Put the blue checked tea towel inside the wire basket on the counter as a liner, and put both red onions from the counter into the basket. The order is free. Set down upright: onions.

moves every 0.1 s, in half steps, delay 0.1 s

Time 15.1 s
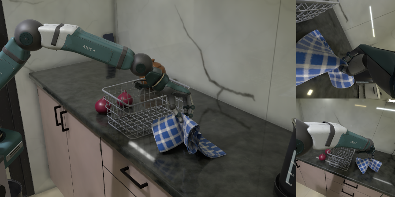C523 R525633527524590464588495547001t516535625i525552624m503550627e404561530

hold
hold
hold
hold
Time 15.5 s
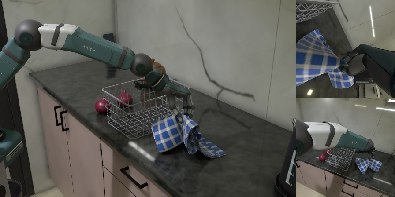C523 R525634527524590464588495547001t516535625i525552624m503550627e404561530

R498482499
R498462499
R496434500
R495414502
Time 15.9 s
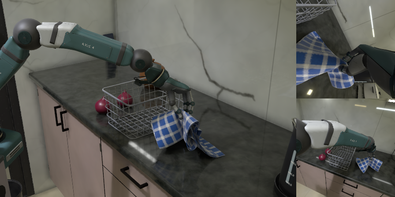C523 R525628526524590464588496546001t516535625i525552624m503550627e403561530

R493400501
R494396499
R494396499
R494396499
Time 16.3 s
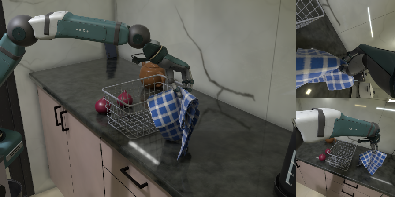C523 R523608527524590464588495547001t516535625i525552624m503550627e399558530

R492394503
R491396509500498500500
R486406529502498501500
R483418550504496500500
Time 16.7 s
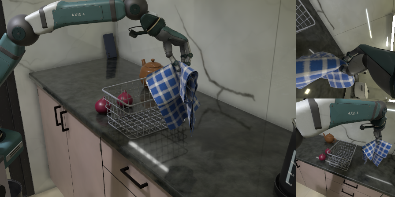C523 R521586528524590464588495547001t516535625i525552624m503550627e398557530

R478446574506494501500
R475472590508494502500
R475494599510494502500
R475506601510492502500
